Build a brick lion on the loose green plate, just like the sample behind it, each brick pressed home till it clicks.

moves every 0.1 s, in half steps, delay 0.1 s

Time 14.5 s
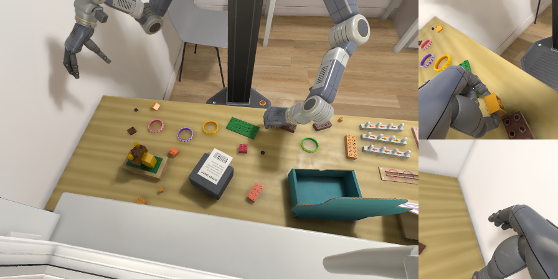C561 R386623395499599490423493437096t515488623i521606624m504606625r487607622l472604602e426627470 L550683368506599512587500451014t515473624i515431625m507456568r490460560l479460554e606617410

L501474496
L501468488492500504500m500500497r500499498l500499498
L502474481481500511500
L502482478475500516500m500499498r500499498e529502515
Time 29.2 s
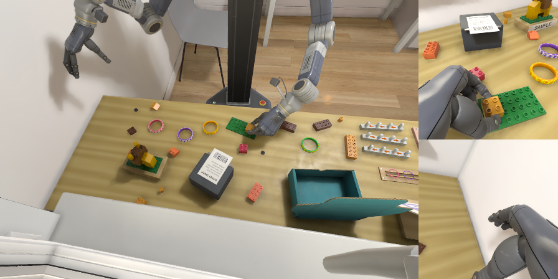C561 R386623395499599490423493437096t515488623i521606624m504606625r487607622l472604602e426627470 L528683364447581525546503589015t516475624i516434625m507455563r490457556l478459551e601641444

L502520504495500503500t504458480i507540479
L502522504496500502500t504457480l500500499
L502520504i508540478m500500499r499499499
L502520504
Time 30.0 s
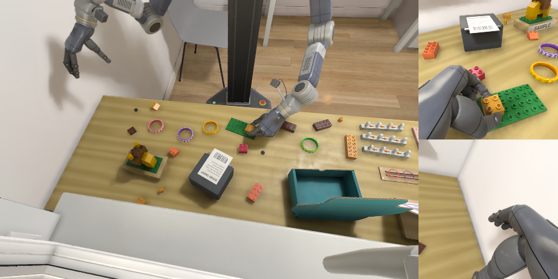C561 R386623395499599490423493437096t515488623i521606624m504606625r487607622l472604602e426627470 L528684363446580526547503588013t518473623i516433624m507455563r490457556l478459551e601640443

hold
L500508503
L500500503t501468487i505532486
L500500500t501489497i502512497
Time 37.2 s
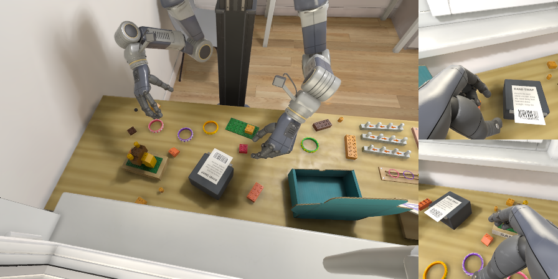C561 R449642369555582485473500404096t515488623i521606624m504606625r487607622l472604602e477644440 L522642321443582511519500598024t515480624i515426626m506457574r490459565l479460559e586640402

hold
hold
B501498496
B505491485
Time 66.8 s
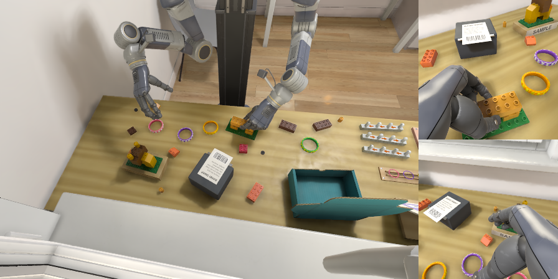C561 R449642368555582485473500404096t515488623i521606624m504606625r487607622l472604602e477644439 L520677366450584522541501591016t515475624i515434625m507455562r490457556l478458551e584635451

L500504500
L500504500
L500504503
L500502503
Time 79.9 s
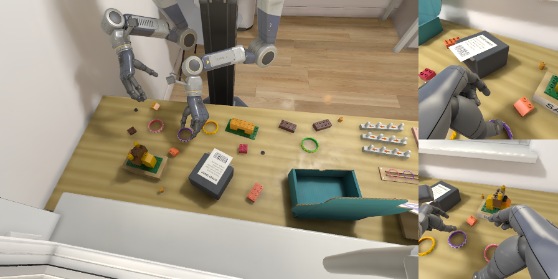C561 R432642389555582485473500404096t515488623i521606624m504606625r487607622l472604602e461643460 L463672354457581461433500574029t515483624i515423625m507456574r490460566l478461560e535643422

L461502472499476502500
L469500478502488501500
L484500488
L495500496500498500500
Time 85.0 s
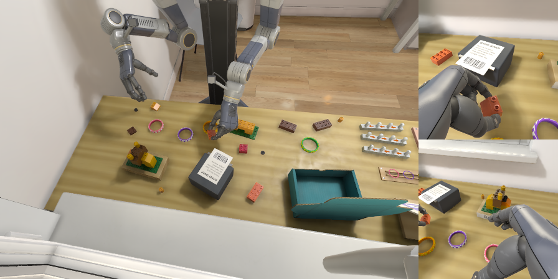C561 R432642389555582485474500404096t515488623i521606624m504606625r487607622l472604602e461643460 L493671354442581491483499599015t515474625i516432625m507455563r490457556l478458550e549644456

L565490518500538500500
L563488517499538502500
L563488517499538502500
L563488517498540499500t502486496i501512497
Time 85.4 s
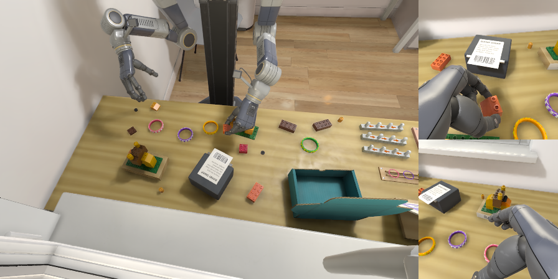C561 R432642389555582485474500404096t515488623i521606624m504606625r487607622l472604602e460643460 L507669358441581507511499599015t515474625i516432625m507455563r490457556l478458550e546644456

L563490517498540499500
L565494518500534500500
L569500519500528500500
L560512517500520500500
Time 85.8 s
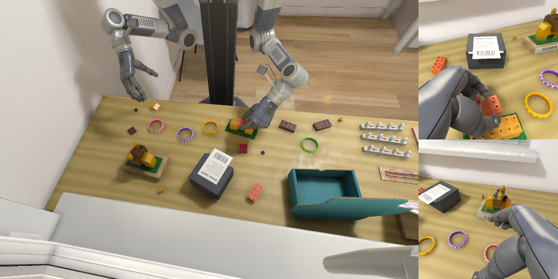C561 R432642389555582485474500404096t515488623i521606624m504606625r487607622l472604602e461643460 L522668362445581521536500593015t516473624i515432625m507455563r490457556l478458550e543646447

L536524513
L515522507
hold
L500502500
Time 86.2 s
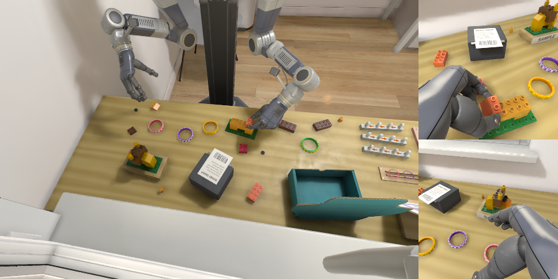C561 R432642389555582485474500404096t515488623i521606624m504606625r487607622l472604602e461643460 L527672363446581523540500592015t516473624i515432625m507455563r490457556l478458550e543646446

L499500502
hold
hold
hold
L499498502
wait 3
L499502504498500499500
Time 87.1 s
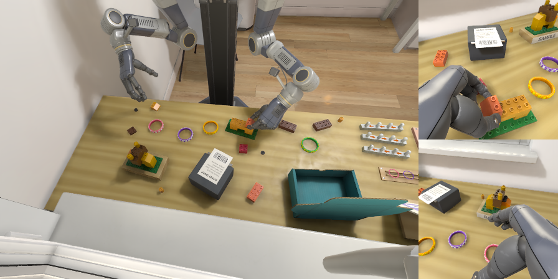C561 R432642389555582485474500404096t515488623i521606624m504606625r487607622l472604602e461643460 L527672363446581523539500592015t516473624i515432625m507455563r490457556l478458550e543646446

L499504504495500496500
L499504504
L500504503
L500506500
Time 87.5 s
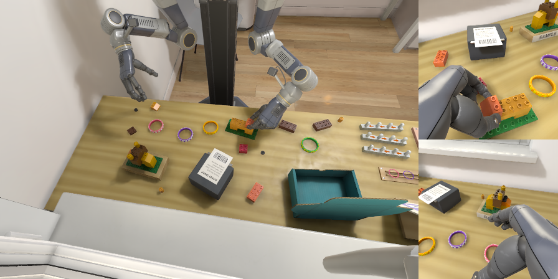C561 R432642389555582485474500404096t515488623i521606624m504606625r487607622l472604602e461643460 L527673364447582522540501592015t516473624i515432625m507455563r490457556l478458550e543646448

L500506500t501487497
hold
hold
L500508503496500502500t501477492i504523492m500500501r500500501l501501501
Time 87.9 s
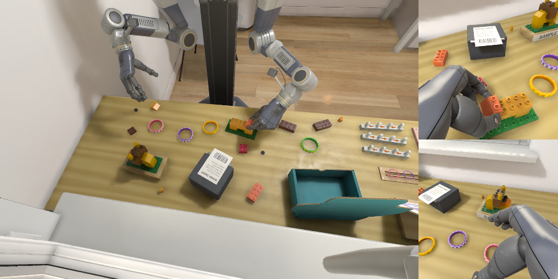C561 R432642389555582485473500404096t515488623i521606624m504606625r487607622l472604602e461643460 L527674364447582522540501592015t516473624i515432625m507455563r490457556l478458550e543646447

L502516504493500502500t503463484i506536484l501501502
L502520504493500502500t504457479i507541479l501500501
L502520504496500502500i506541478
L500518503i507542478m500500499l500499499
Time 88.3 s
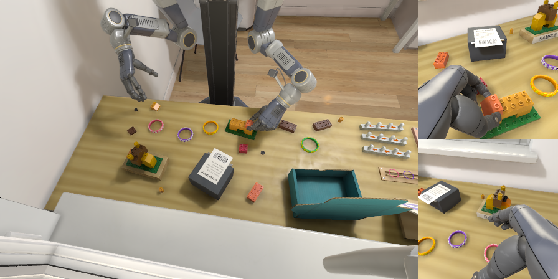C561 R432642389555582485474500404096t515488623i521606624m504606625r487607622l472604602e461643460 L527675364446582518540507592013t518471624i516432625m507455564r490457557l479459552e543645449

L500518503t501460480r499499499
L499518502508500496500t502460479
L499518502512498494500
L499518502509498495500
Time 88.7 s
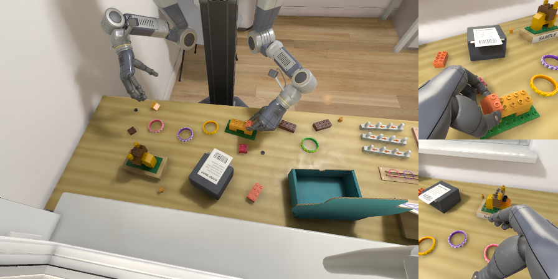C561 R432642390555582485473500404096t515488623i521606624m504606625r487607622l472604602e461643460 L527675363446582520539504592012t519470623i516431625m507455563r490457556l478458551e543646448

hold
hold
L501520506497500500500
L501520506493500502500
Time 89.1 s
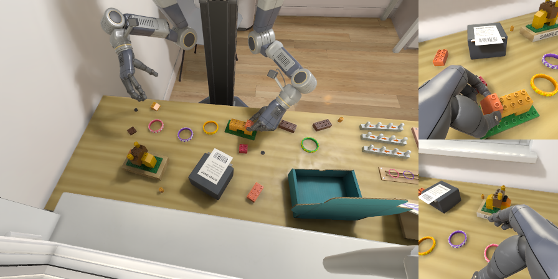C561 R432642390555582485474500404096t515488623i521606624m504606625r487607622l472604602e461643460 L527675363446582520539504592012t519470623i516431625m507455563r490457556l478458551e543646448

L499520504501500498500
L500520503512500494500
L499520502512500494500
hold
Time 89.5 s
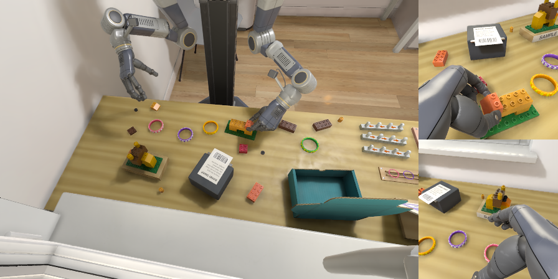C561 R432642390555582485474500404096t515488623i521606624m504606625r487607622l472604602e461643460 L527675363446582520540503592012t519470623i516430625m507455563r490457556l478458551e543646448

hold
L500508503
L499500502t501469487i505534487
L499500502t500489497i501513497
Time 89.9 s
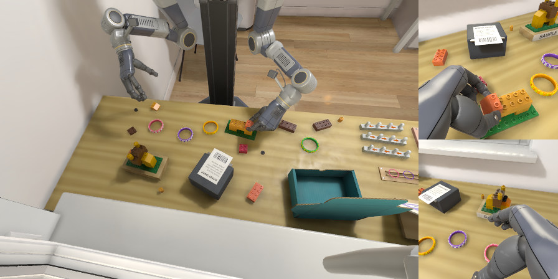C561 R432642389555582485473500404096t515488623i521606624m504606625r487607622l472604602e460644460 L526675363447582521540502592012t518470623i515431625m507455563r490457556l478458551e543646447

L500500503501500498500t502500500i502499500
Lt502501499i502497500
Lt502502499i501497500
Lt501502499i500497500
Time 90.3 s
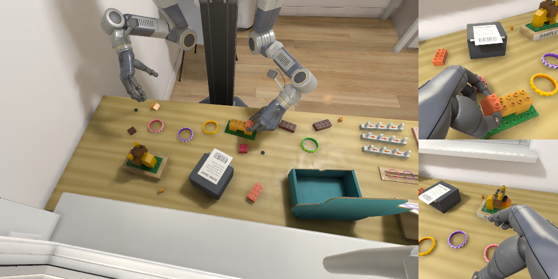C561 R432642389555582485474500404096t515488623i521606624m504606625r487607622l472604602e460644460 L527675363447582522540501592017t519473623i516428625m507455563r490457556l478458551e543646447

L502498501t500502500
L506486499t499505500m500501502r500501502l500501501
L517476498t497505501i499501500m500501506r500502503l500502504
L542482495t497504501r500502507l501502506
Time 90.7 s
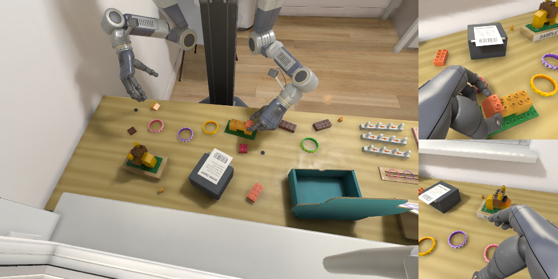C561 R432642389555582485474500404096t515488623i521606624m504606625r487607622l472604602e460643460 L528672363447582522540501592022t518478623i516426625m507456565r490458558l478459552e543646446

L566496491t497502501m500500506r500500504l500501504
L575508488m499500506r500500502l500500503
L573516488i500500501r500500502
L557514492l501500502
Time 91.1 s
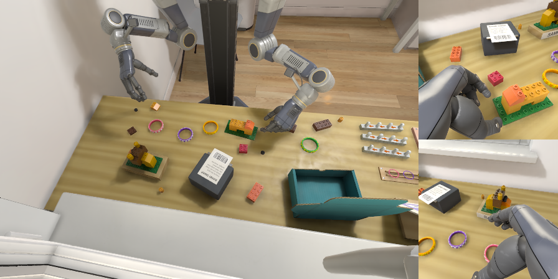C561 R432642389555582485473500404096t515488623i521606624m504606625r487607622l472604602e461643460 L543674360447582522540501592023t516480624i515426625m506456573r490459562l478460557e543646436

L538510497m500500501r500500502
L518504499r500500502
Ll500501501
Lm500500501r500501501
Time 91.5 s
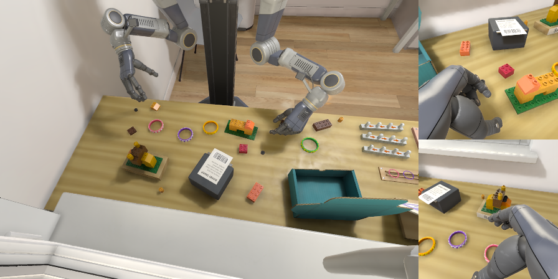C561 R432642389555582485474500404096t515488623i521606624m504606625r487607622l472604602e461643460 L549675360447582522540501592023t516480624i515426626m506457574r490459565l478461559e544646432

L499500502r500501501
hold
Ll501500500
Rm500499500
Ri498500500m500485500r500492501l500499501
Ri496500500m500453485r500462496l502480507
Ri495500500m501446465r502438471l505448498
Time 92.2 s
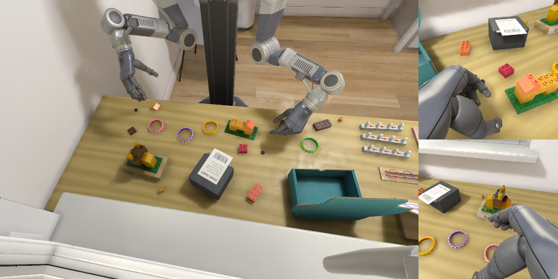C561 R432642389555582485474500404092t515488623i519606624m504584623r487591623l472598605e461643460 L549675360447582522540501592023t516480624i515426626m506457574r490460566l479461559e544646432

Rm502460454r502448450l507438471
Ri498500500m502484466r503476452l505461452
Rl502488465
Rm501499495l500501484
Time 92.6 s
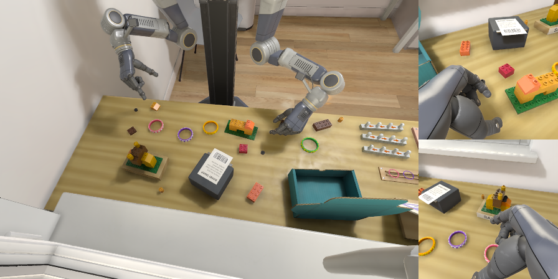C561 R432642389555582485473500404072t515488623i515605624m506544576r490540568l479538565e461643460 L549675360447582522540501592023t516480624i515426626m506457574r490460566l479461559e544646432

Rr500500498
R492508504500498503500t500508501i500492501l500501497
R481522508501496506500t500512501i500489501
R469536511503492510500t500513501i500488501
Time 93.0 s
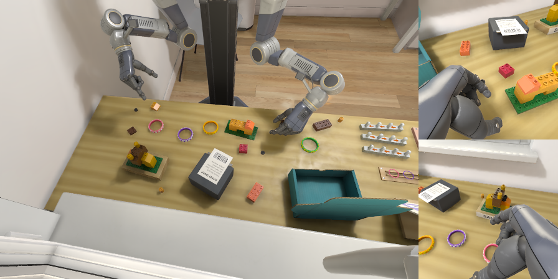C561 R430645390554583486475500403060t515495624i515597625m507544575r490540566l478539560e460644460 L549675360447582522540501592023t516480624i515426626m506457574r490460566l479461559e544646432

R460546512505486519500t500510497i500486491
R454550513506482528500t500511491i500486486
R454552513505480529500t501513483i501489484
R456552514502478530500i501491491
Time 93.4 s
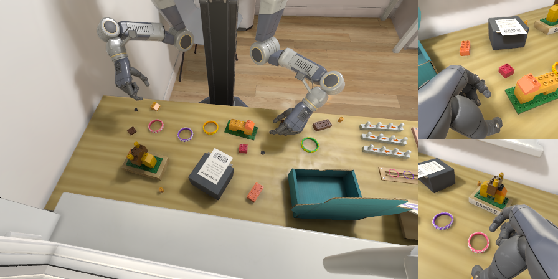C561 R422654392542591494485500401038t516509619i516580614m507544575r490540566l478539560e457644460 L549675360447582522540501592023t516480624i515426626m506457574r490460566l479461559e544646432

R458552515502480530500t500511491i501490496
R458552515502480530500t500510497i500494499
R458552515499480530500i501495500
R456552514496480530500t500503499i501494498m500500498r500500499l501500499
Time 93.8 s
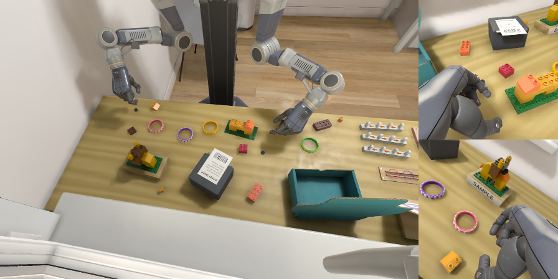C561 R410668395518598501503500400018t516523607i517570608m507544575r490540566l478539560e456645460 L549675360447582522540501592023t516480624i515426626m506457574r490460566l479461559e544646432

R458554515498480529500t500498500i500498500m500500499
R462550513499484524500t501500500
R469540511498490516500t501504499i501495499
R478524508498494509500t501514495i502487494m500500497r500500497l500500498
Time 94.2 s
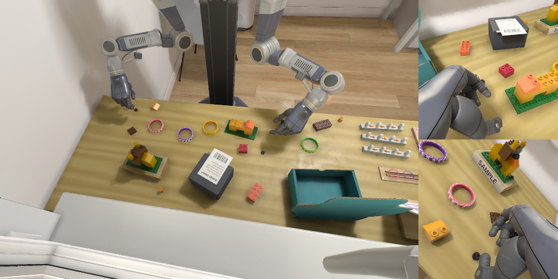C561 R401679398501600500515500401015t517525606i517566607m507544574r490540566l479539559e457644460 L549675360447582522540501592023t516480624i515426626m506457574r490460566l479461559e544646432

R491510505t500501500i500502500m500500501r500500501l500500501
Rr500500501l500500501
hold
hold
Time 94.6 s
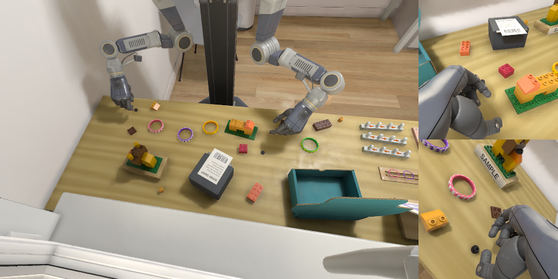C561 R400680398500600500516500401014t517527606i517568607m507544575r490540566l479539560e457644460 L549675360447582522540501592023t516480624i515426626m506457574r490460566l479461559e544646432

R499512502
R499528502
R500534503
R500534503
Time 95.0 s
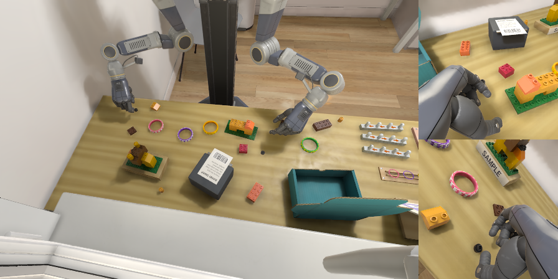C561 R400685398500600500516500401015t517526606i517568607m507544575r490540566l479539560e458644460 L549675360447582522540501592023t516480624i515426626m506457574r490460566l479461559e544646432

R500528503
R500522503
R500512500
hold
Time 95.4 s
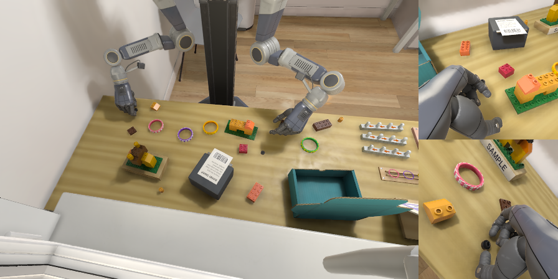C561 R400690398500600500516500401015t517526606i517568607m507544575r490540566l479539560e458644460 L549675360447582522540501592023t516480624i515426626m506457574r490460566l479461559e544646432

hold
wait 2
Rt500504500i500496500
Rt500505500
Ri500496500
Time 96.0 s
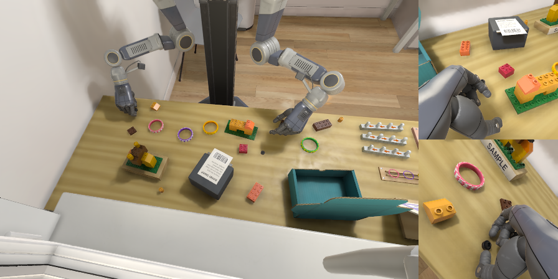C561 R400690398500600500516500401012t517528606i517566607m507544575r490540566l479539560e458644460 L549675360447582522540501592023t516480624i515426626m506457574r490460566l479461559e544646432

R500500503i500496500
Rt500501500i500496500
Rt500502500i500496500
Rt500503500i500496500
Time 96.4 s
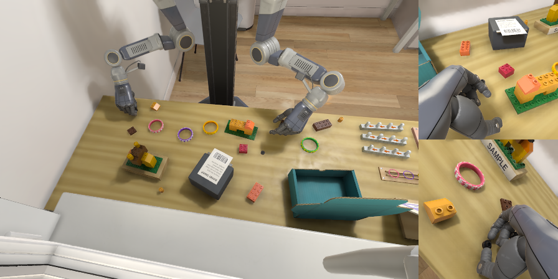C561 R400690398500600500516500401006t517532606i518561607m507544575r490540566l479539560e459644460 L549675360447582522540501592023t516480624i515426626m506457574r490460566l479461559e544646432

Rt500503500i500496500
Rt500503500i500495500
Rt500500499i500499499m500500499
Rt501502498i501497498m500500498r500500498l500500498
Rt501505497i501495497m500500497r500500497
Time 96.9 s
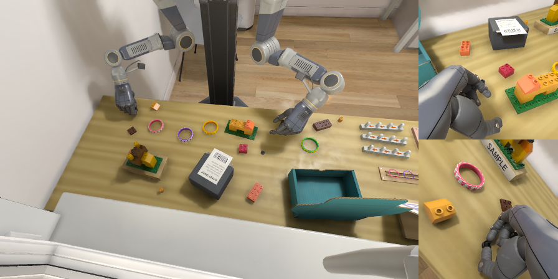C561 R400690398500600500516500401004t517532607i518558608m507544574r490540566l479539560e459644460 L549675360447582522540501592023t516480624i515426626m506457574r490460566l479461559e544646432

Rt501506497m500500497r500500497l501500497
Rt500507497i501494497m500500497r500500497
R499498502m500500497r500500497l501501498
R502488501m500500497r500500497l500500498
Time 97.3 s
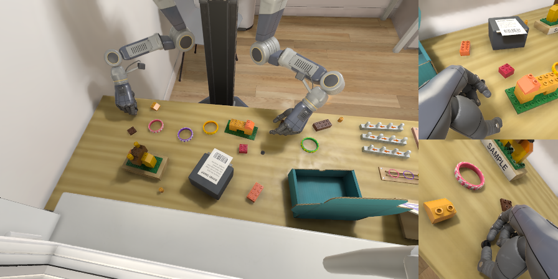C561 R400690398500600500516500401003t518533606i518559608m507544570r490540562l479540556e458644460 L549675360447582522540501592023t516480624i515426626m506457574r490460566l479461559e544646432

R506474499m500500497r500500497l500500498e504500495
R522466495e514496496
R543464488500496500500m500500497r500501497l500501498
R572470480501486498500
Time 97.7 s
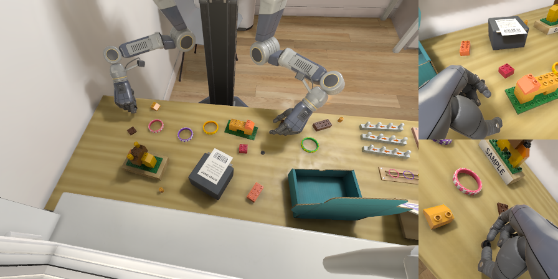C561 R403684397500600500516500401003t517533607i518559608m507544567r490540559l479540554e462643460 L549675360447582522540501592023t516480624i515426626m506457574r490460566l479461559e544646432

R588476475501476498500m500500497l500501498
R596480471498470499500
R598484473498466499500m500501498r499501499l500501499e518492516
R598486473500464500500e509496515
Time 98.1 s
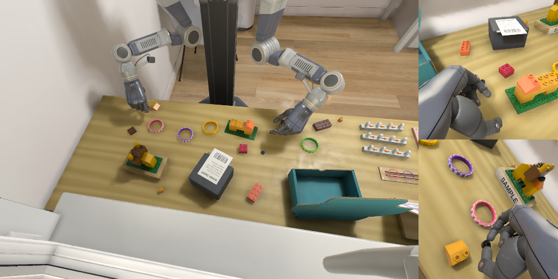C561 R422679391500600500535500406003t517533607i518559608m507544564r490541557l478541552e467641464 L549675360447582522540501592023t516480624i515426626m506457574r490460566l479461559e544646432

R596486471500464500500e495500516
R596486471498464499500r500502499e483504515
R596486471498462499500e470508509
R596486471500464500500
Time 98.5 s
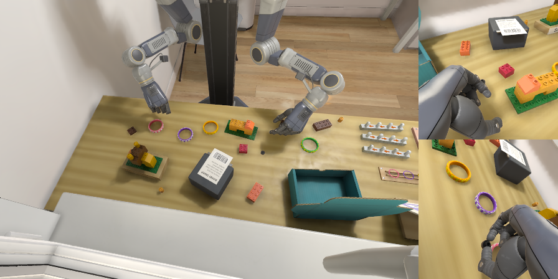C561 R444676385500600500559500420004t517533607i518559608m507545563r490542556l478542551e464642467 L549675360447582522540501592023t516480624i515426626m506457574r490460566l479461559e544646432

R596486471500464500500
R598486470498464499500
R595486470500464497500
R593488472500464497500e341502423
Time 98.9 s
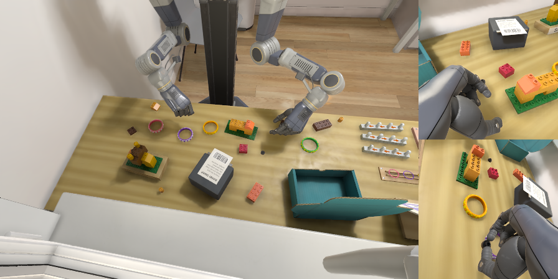C561 R466673378499600500579501439004t517533607i518559608m507545563r490543556l478542551e441646462 L549675360447582522540501592023t516480624i515426626m506457574r490460566l479461559e544646432

R592488473500464497500
R598484470500464497500
R599484468498466499500
R599482468498466496500
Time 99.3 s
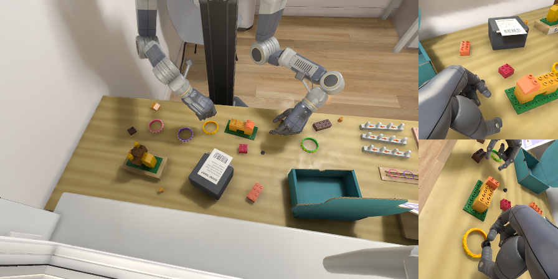C561 R487671372499600501593502464004t517533607i518559608m507545563r490543556l478542551e419640435 L548675360447582522540501592023t516480624i515426626m506457574r490460566l479461559e544646432

R599482468498464496500
R599482468498466496500
R599484468498468496500
R592492471498478496500
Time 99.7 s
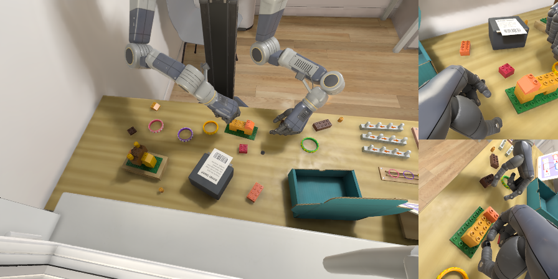C561 R509668365499600501599501490004t517533607i518559608m507545563r490543556l478542551e427629411 L549675360447582522540501592023t516480624i515426626m506457574r490460566l479461559e544646433

R580502476498488496500
R551516484500494497500
R522522492
R505514497
